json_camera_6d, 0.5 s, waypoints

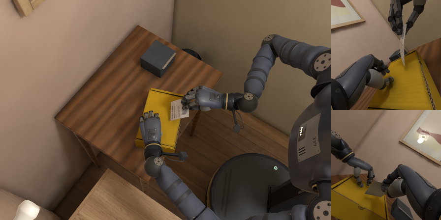R 75 -13 1198, -72 21 66, -68 -39 -62, 0, tips 15 39 124, 21 48 125, 4 53 125, -12 47 122, -28 49 109. L -43 43 1261, -8 -23 97, 6 97 24, 14, tips 22 -31 125, 21 -60 125, 4 -60 125, -12 -61 122, -28 -63 110. Base. Camera 1264, 3 -42 -91
{"right": {"position": [0.075, -0.013, 1.198], "rotation": [-0.130, 0.897, -0.422, -0.679, -0.391, -0.622], "gripper": 0.000, "thumb": [0.015, 0.039, 0.124], "index": [0.021, 0.048, 0.125], "middle": [0.004, 0.053, 0.125], "ring": [-0.012, 0.047, 0.122], "little": [-0.028, 0.049, 0.109]}, "left": {"position": [-0.043, 0.043, 1.261], "rotation": [0.995, -0.076, 0.066, 0.058, 0.969, 0.239], "gripper": 0.014, "thumb": [0.022, -0.031, 0.125], "index": [0.021, -0.060, 0.125], "middle": [0.004, -0.060, 0.125], "ring": [-0.012, -0.061, 0.122], "little": [-0.028, -0.063, 0.110]}, "base": [0.000, 0.000, 0.000]}

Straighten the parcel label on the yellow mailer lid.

{"right": {"position": [0.071, -0.013, 1.200], "rotation": [-0.130, 0.897, -0.422, -0.680, -0.391, -0.621], "gripper": 0.000, "thumb": [0.017, 0.051, 0.119], "index": [0.020, 0.040, 0.122], "middle": [0.004, 0.051, 0.124], "ring": [-0.012, 0.047, 0.122], "little": [-0.028, 0.049, 0.109]}, "left": {"position": [-0.064, 0.027, 1.259], "rotation": [0.994, -0.079, 0.073, 0.060, 0.971, 0.231], "gripper": 0.022, "thumb": [0.009, -0.024, 0.126], "index": [0.021, -0.060, 0.125], "middle": [0.004, -0.060, 0.125], "ring": [-0.012, -0.061, 0.122], "little": [-0.028, -0.063, 0.110]}, "base": [0.000, 0.000, 0.000]}
